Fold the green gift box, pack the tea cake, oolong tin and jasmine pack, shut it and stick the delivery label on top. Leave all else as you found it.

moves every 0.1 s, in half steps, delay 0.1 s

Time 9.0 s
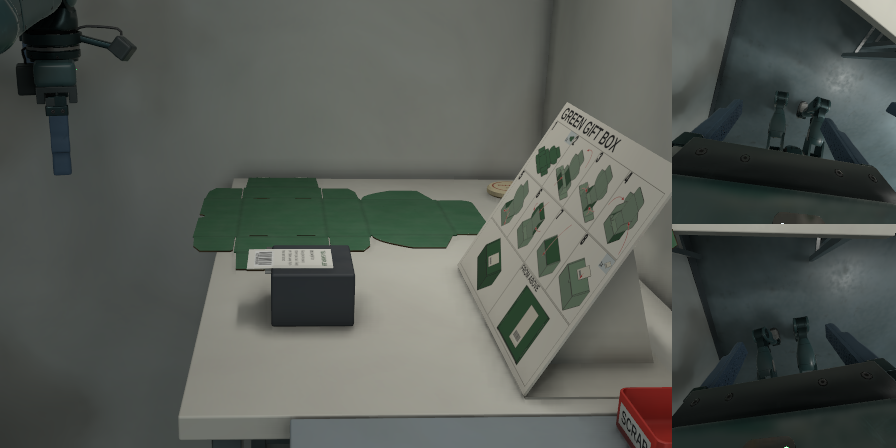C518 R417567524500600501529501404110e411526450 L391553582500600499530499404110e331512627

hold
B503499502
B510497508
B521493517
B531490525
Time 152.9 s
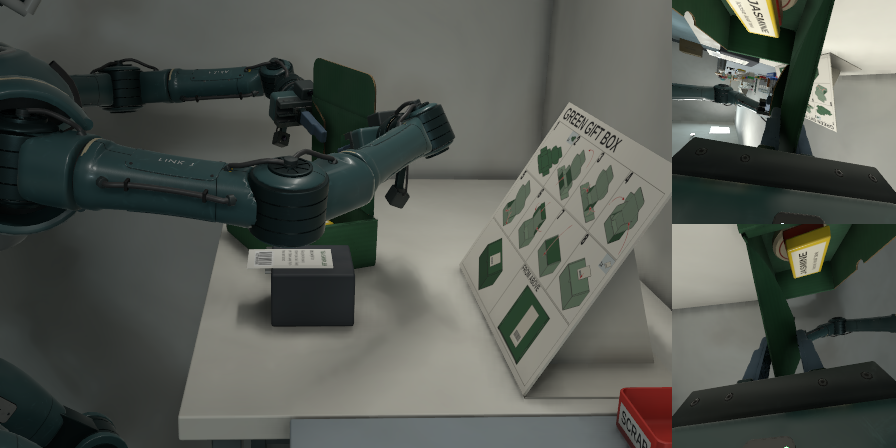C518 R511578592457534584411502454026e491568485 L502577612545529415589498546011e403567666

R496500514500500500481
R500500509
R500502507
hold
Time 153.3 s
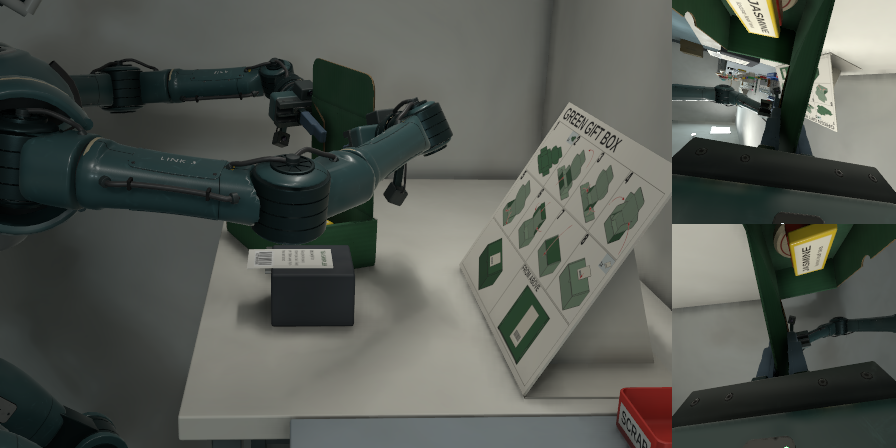C518 R511578594457534584412502453011e491568487 L502577612545529415589498546011e403567666

hold
hold
L497504499503500501510
L492506502
R499500503500502500500 L483510519510500501500
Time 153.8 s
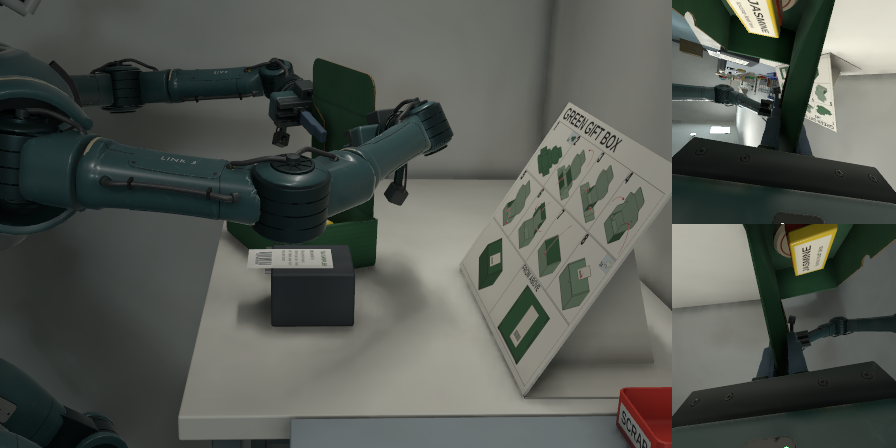C518 R511578594457534583412502453011e491568487 L502577612545529415589498546016e402568666

L479510535513500499514
L479506540
L480502534503500501516
L477500536
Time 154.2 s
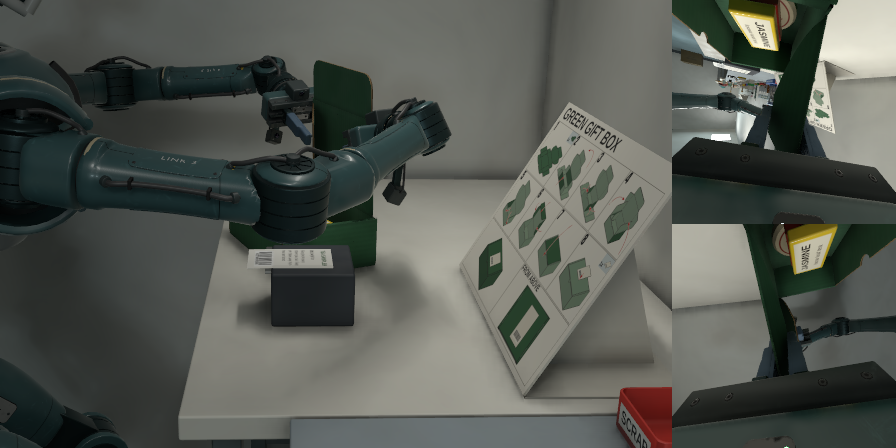C518 R511578595458534584411502454011e491568487 L497579618545534417589495546039e397567668

L472500548500500500504
L467500560
L469492563500500500504
L494462550499500498500
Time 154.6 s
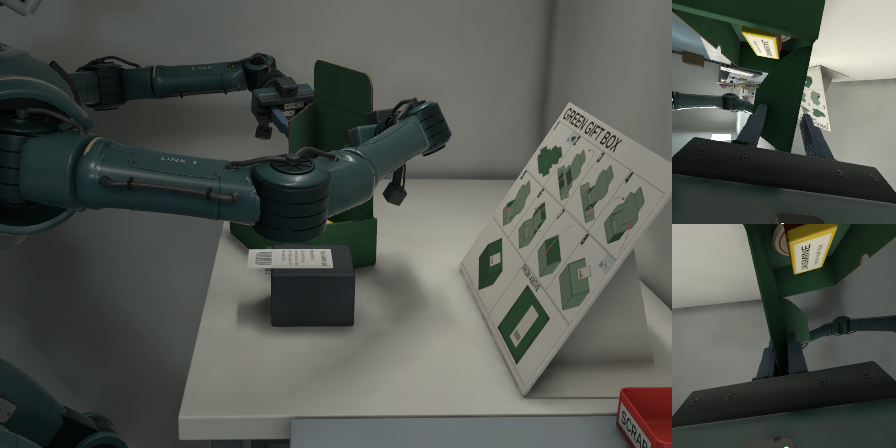C518 R511578594458534584411502454011e491568487 L491579630545534417589495546051e391567671

L522430531496500498503e529470490
L540412518495500499500e549458481
L545406514495500499503
L545410506495500496500
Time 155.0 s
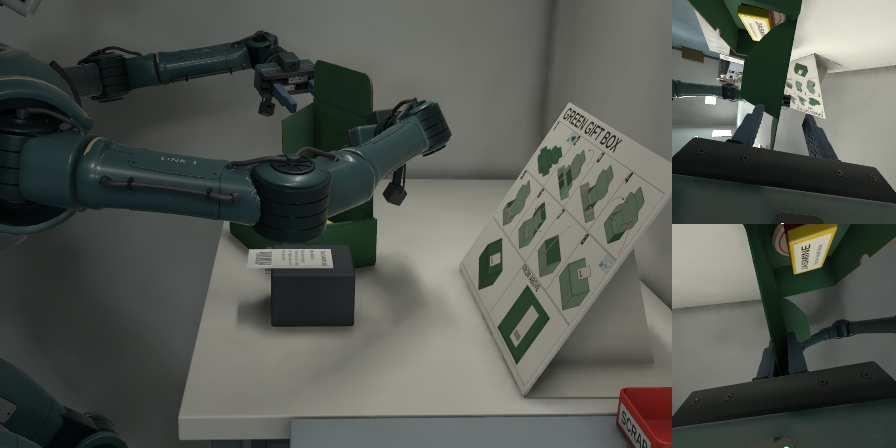C518 R511578594458534584411502454011e491568487 L496564636545531416589495546058e400559667

L545418495495500496500
L545442463
L544468429
L531486418
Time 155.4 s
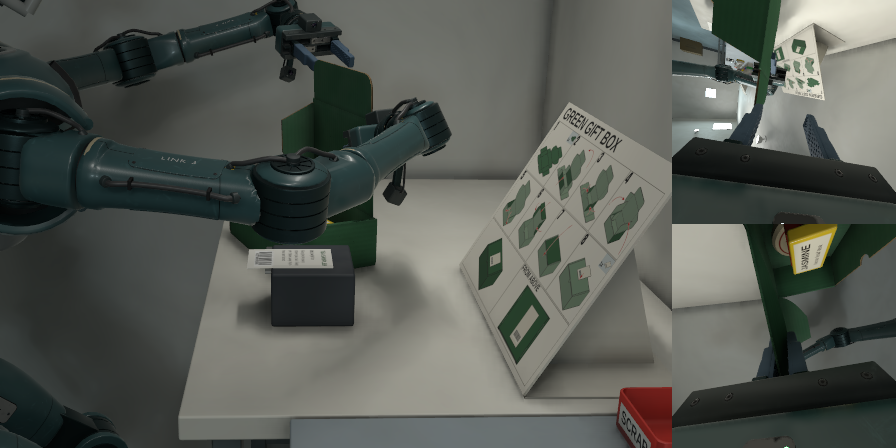C518 R511578594458534584411502454011e491568487 L506549632545528415589495546058e411553660

L511494422
L481508439498500504500
R496502509 L463532443496500509500e458514531
L462558453493500516500
